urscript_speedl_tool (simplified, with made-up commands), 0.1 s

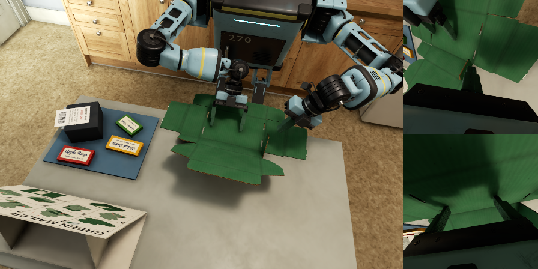R 122 806 635, -13 78 -61, 98 0 -21, 100. L 291 717 555, -47 88 3, 86 46 -22, 0. Base. Camera 1714, 3 81 59, 100 -3 0

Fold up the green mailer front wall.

right: speedl(in_tool([0.000, 0.002, 0.001, -0.02, 0.66, 0.02]), a=5)
right: rq_move(24)
left: speedl(in_tool([0.265, 0.070, -0.003, 0.26, 0.28, -0.03]), a=5)
left: rq_move(255)
set_base([0.000, 0.000, 0.00])
